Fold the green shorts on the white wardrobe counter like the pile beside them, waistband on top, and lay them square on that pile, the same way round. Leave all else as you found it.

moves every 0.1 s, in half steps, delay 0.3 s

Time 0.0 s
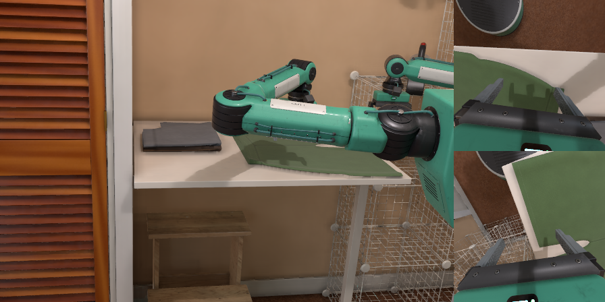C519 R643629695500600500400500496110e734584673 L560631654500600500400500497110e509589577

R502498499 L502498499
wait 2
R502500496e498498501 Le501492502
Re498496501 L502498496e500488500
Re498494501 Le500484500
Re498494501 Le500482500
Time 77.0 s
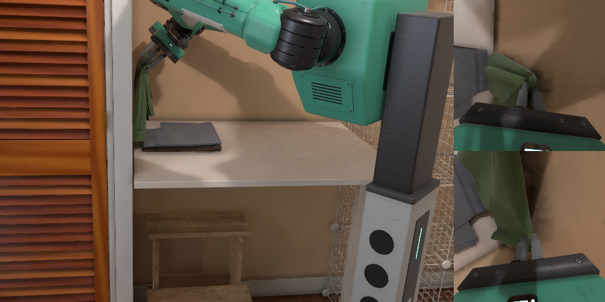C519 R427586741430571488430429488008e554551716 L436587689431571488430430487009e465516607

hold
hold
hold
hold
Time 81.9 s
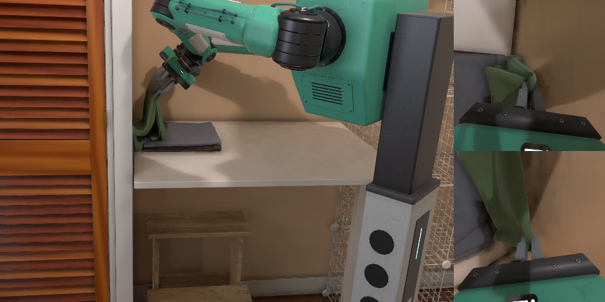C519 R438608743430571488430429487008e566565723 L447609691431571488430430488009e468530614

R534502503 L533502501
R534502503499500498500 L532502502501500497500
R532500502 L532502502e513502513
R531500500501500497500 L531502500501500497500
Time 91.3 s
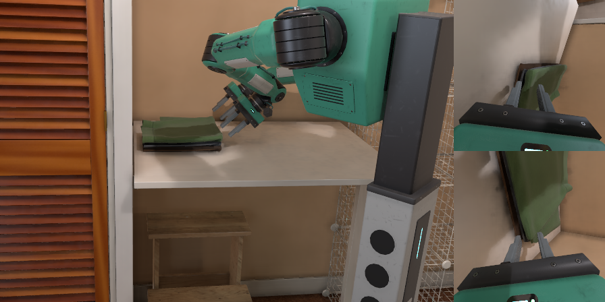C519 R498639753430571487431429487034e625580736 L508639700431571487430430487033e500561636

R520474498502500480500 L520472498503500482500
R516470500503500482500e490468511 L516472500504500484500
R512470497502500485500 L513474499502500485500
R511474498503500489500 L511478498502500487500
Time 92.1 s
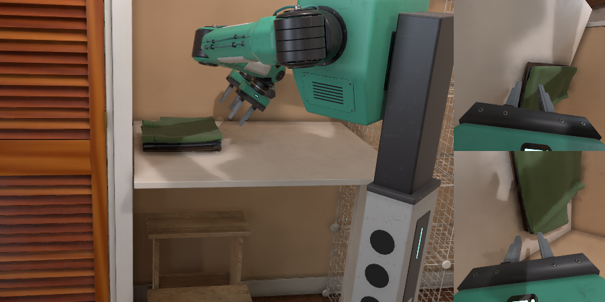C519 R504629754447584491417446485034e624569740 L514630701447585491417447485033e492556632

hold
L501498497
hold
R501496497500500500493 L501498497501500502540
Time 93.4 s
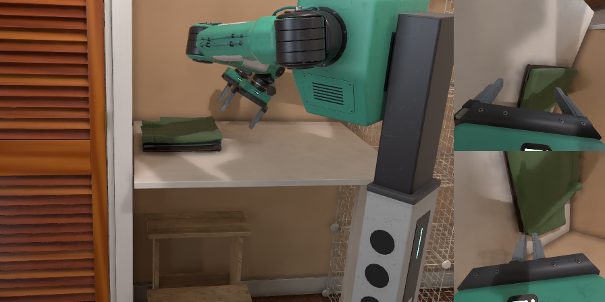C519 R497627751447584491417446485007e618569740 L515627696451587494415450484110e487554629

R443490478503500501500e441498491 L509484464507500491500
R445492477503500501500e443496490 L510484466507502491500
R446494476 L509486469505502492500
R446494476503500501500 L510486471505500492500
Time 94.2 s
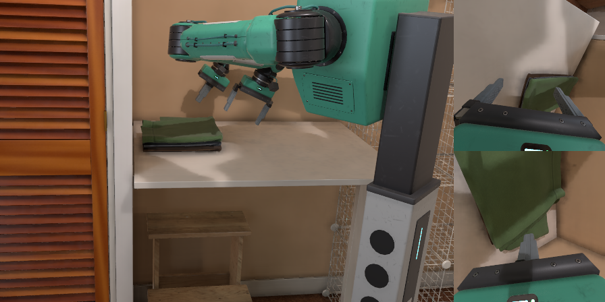C519 R473625743446584494417446484000e596570736 L519621684461592501410462481110e475553620

R449500472 L508492479502500492500
R450504471502500503500e446500476 L507492480502502492500
R450504471 L507492480502502492500
R449506470 L509492480504500491500
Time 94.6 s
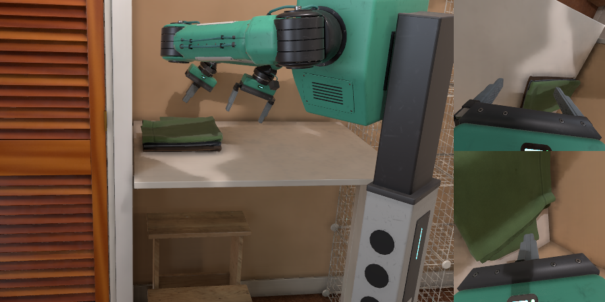C519 R463625739446584495418446483000e584570731 L521620680466594505408467481110e471553616

R450508467501500502500 L508492482504500491500
R453512468502500503500 L506492483502502492500e485498483
R455514467 L507494484502502492500
R456516468504500502500 L506494487503500493500
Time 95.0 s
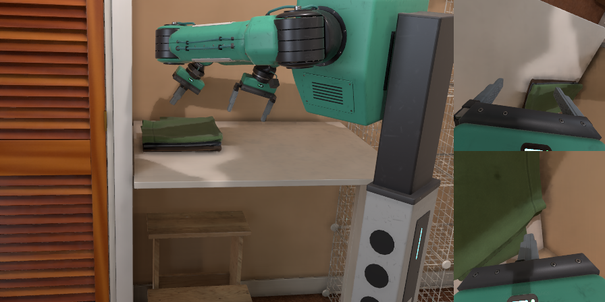C519 R452627733445583496418445483000e574571726 L522618676472596507405474481110e468554612

R458516469 L506494487503500493500
R464514470 L505496488502500492500
R470512473501500502500 L504498491503500493500
R476510479 L506498494501502495500
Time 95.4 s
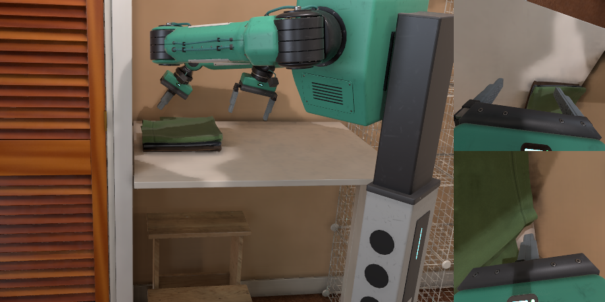C519 R440631726443582497419444482000e564572718 L524617673478597510404480481110e465554609

R483510482 L506496494
R487506487 L502498496501500497500
R492504491501500502500
R497500495 L501498497
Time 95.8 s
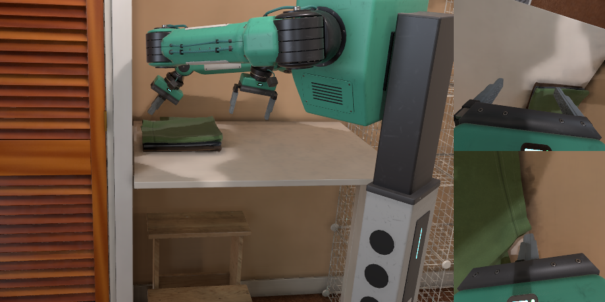C519 R435634722443582497420443481000e558573712 L524617672482598511403485482110e464555606

hold
hold
hold
hold
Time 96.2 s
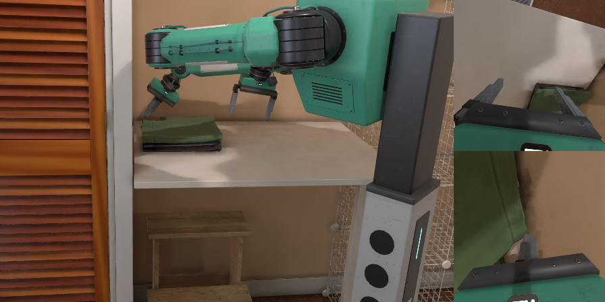C519 R433635720442582497420443481000e557574710 L524617672483598511403486482110e463556606

hold
R503496498
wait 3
R503500498
R503504498
R503508498
R503508498
R503508498
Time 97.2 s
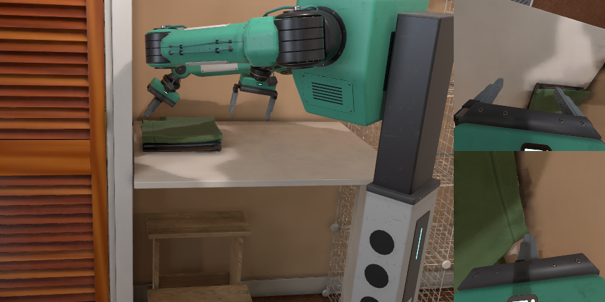C519 R433635721442582497420443481000e557574711 L524617672483598511403485482110e463556606

R501508497
R501508497
R503508498e490498492
R503508498
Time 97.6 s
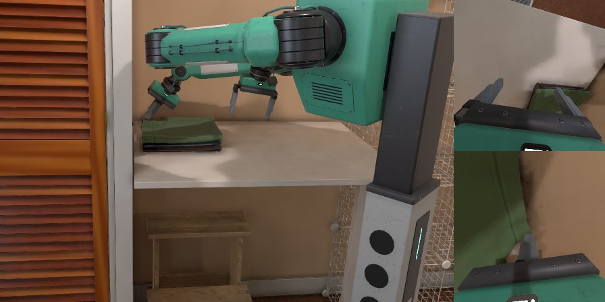C519 R433638721442582497420443481000e556575710 L524617672483598511403485482110e463556606

R503506501
R503508498
R503508498
R503510498
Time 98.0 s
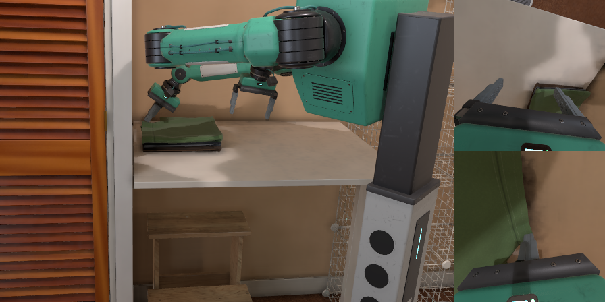C519 R433640721442582497420443481000e556575709 L524617672483598511403485482110e463556606

R503510498
R503508498
R503508498
R503508498
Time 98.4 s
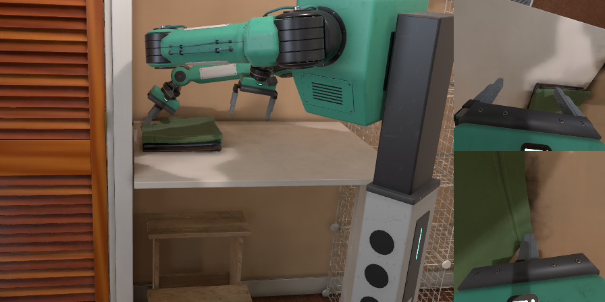C519 R433643721442582497420443481000e555577708 L524617672483598511403485482110e463556606

R503508498
R503508498500502500500
R503510498
R503496498
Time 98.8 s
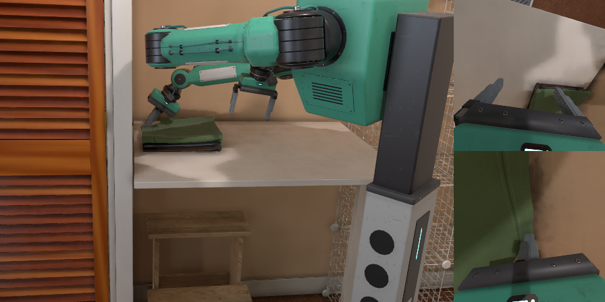C519 R433645721442582497420443481000e555578707 L524617672483598511403485482110e463556606

R503496498
hold
hold
hold
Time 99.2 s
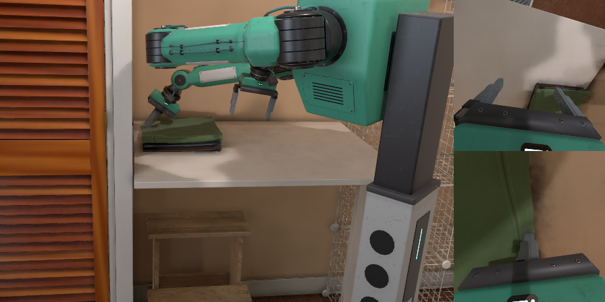C519 R434645721442581498420443482000e555578707 L525617672483598511403485482110e463556606

hold
R502492496
R503486498
R505476497
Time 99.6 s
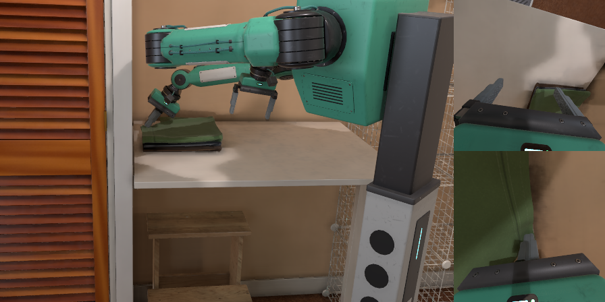C519 R433645721442582498420443482000e555578707 L524617672483598511403485482110e463556606

R508466498
R512458500
R517458501502498499500
R522458501501498497500
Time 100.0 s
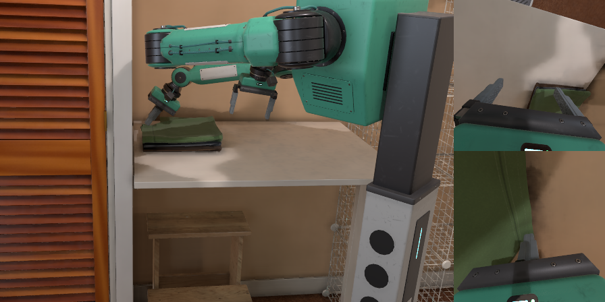C519 R434641721442582498420443482000e557576709 L524617672483598511403486482110e463556606

R529462501500500496500
R541464506501500495500
R552468509501500495500e537482539
R562470510501500495500e546482542
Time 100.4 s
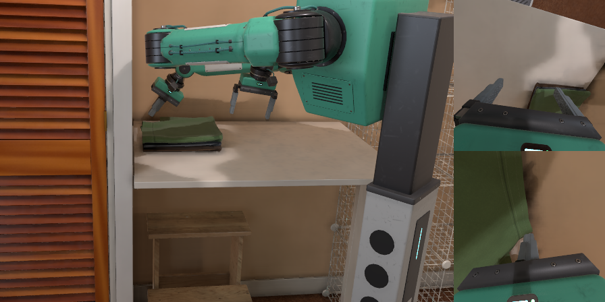C519 R438632722444583498419444481000e562573716 L524617672483598511403486482110e463556606

R567472511501500495500e552486541
R565478512500500496500e547490535
R559484509500500496500
R545490506500500496500
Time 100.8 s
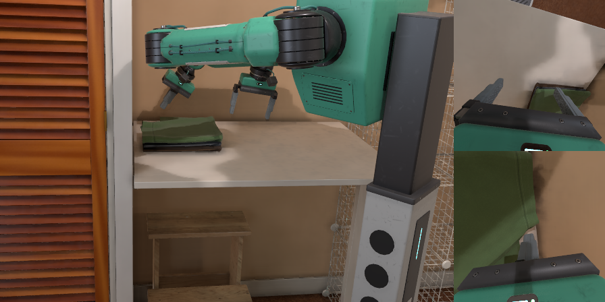C519 R451626724447585499417448481000e573569726 L525617672483598511403486482110e463556606

R530492503
R514496501
hold
hold
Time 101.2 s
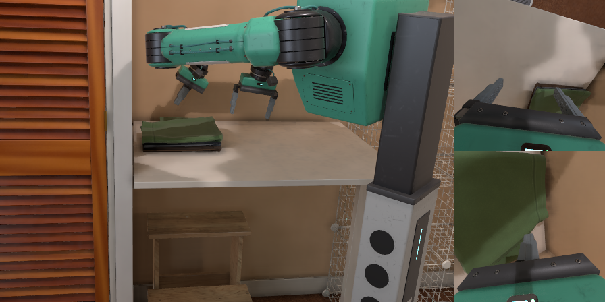C519 R461624727449586499416450481000e582568731 L525617672483598511403485482110e463556606

hold
hold
hold
R500498496
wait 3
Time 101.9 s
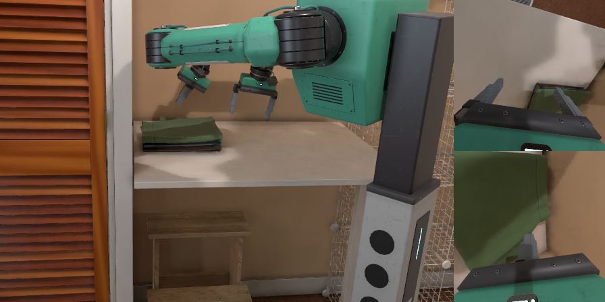C519 R461624727449586499416450481000e582568731 L525617672483598511403485482110e463556606

R507496500501500497540
R515496502501500497540
R527496503501500497540
R537496504501502495540
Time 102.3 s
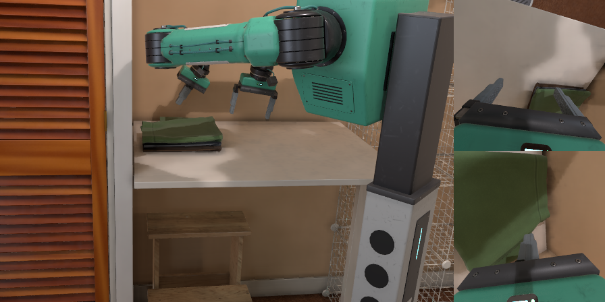C519 R461624727450587499415451481011e582568731 L525617672483598511403485482110e463556606

R547494509502502492540
R556494508502500492539
R567494511502500492500
R575494513501500490500
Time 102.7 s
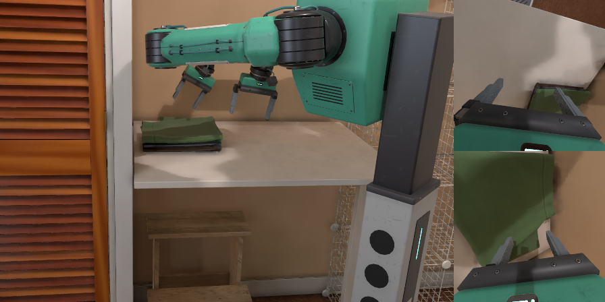C519 R470623729454589501413455481101e588567734 L525617672483598511403485482110e463556606

R581492515500502488500e552482520
R581492515502502487500
R581492515502500487500
R581492515502500487500
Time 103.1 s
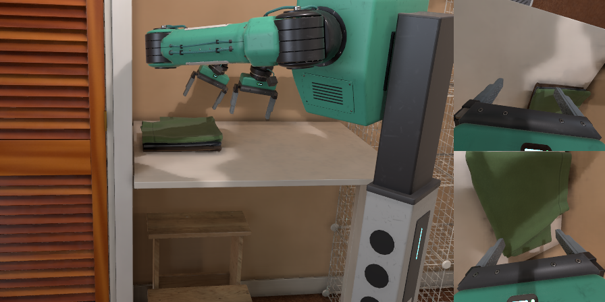C519 R485622732460591502410460481110e600564739 L525617672483598511403485482110e463556606

R582492516502502487500
R581492515502502487500
R581492515502502487500e553480508
R581492515502500487500
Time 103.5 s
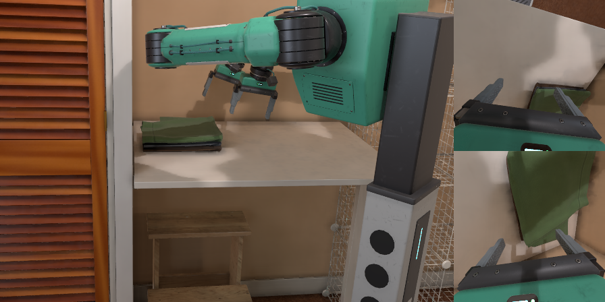C519 R505621736469595504406470482110e613561742 L525617672483598511403485482110e463556606

R581492515503500489500
R578492514501502490500
R570492512501502490500
R560494511501500490500
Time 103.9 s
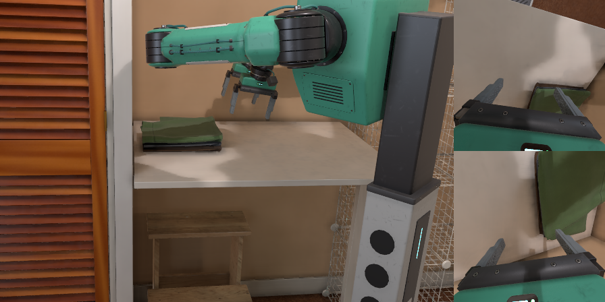C519 R520620740476597505404477482110e626557743 L525617672483598511403485482110e463556606

R549494508502500492500
R539494507500500493500
R529496501
R519496500501502497500
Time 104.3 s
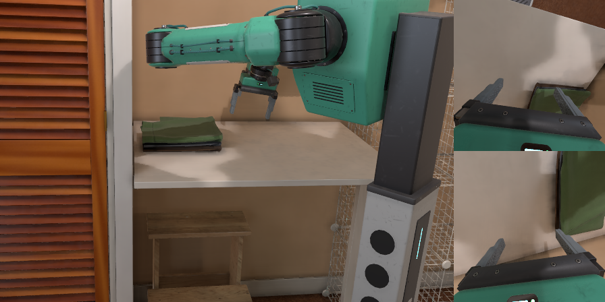C519 R534619743482598506403484482110e636555743 L525617672483598511403485482110e463556606

R509496499
hold
R501498497
hold
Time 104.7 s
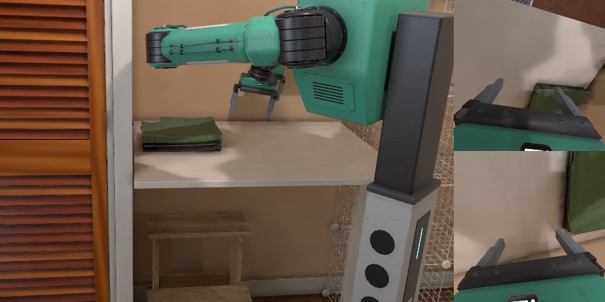C519 R538618744485599507402486483110e639554742 L525617672483598511403485482110e463556606

hold
hold
hold
hold
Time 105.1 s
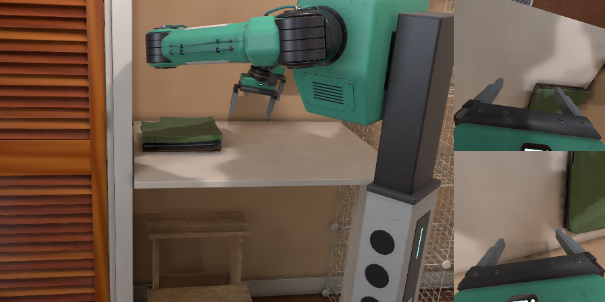C519 R538618744485599507402486483110e639554742 L525617672483598511403485482110e463556606

hold
hold
hold
hold
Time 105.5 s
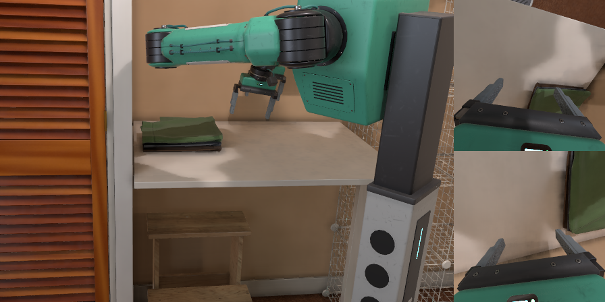C519 R538618744485599507402486483110e639554742 L525617672483598511403485482110e463556606

done
